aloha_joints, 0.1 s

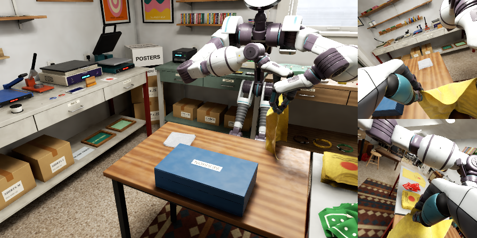R joints 88 18 -64 108 63 -62 13, 621 235 1068, 3 24 -97, 36 90 24, 0, tips 20 49 154, 28 64 155, 6 62 155. L joints 99 45 -67 73 114 -80 -45, 799 235 1062, -18 -12 -98, -29 96 -6, 0, tips 22 -52 154, 33 -66 156, 6 -60 154. Torso joints 475. Base. Camera 1824 294 1456, -80 -42 -42, -45 89 -2
[1.732, 0.790, -1.164, 1.276, 1.988, -1.389, -0.790, 0.00, 0.022, -0.052, 0.154, 0.033, -0.066, 0.156, 0.006, -0.060, 0.154, 1.543, 0.318, -1.121, 1.882, 1.107, -1.087, 0.229, 0.00, 0.020, 0.049, 0.154, 0.028, 0.064, 0.155, 0.006, 0.062, 0.155, 0.475, 0.000, 0.000, 0.000]

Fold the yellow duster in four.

[1.777, 0.739, -1.168, 1.176, 1.984, -1.479, -0.848, 0.00, 0.024, -0.079, 0.143, 0.029, -0.046, 0.148, 0.007, -0.055, 0.151, 1.616, 0.271, -1.130, 1.796, 1.256, -1.160, 0.093, 0.00, 0.024, 0.076, 0.143, 0.028, 0.045, 0.147, 0.007, 0.052, 0.150, 0.475, 0.000, 0.000, 0.000]
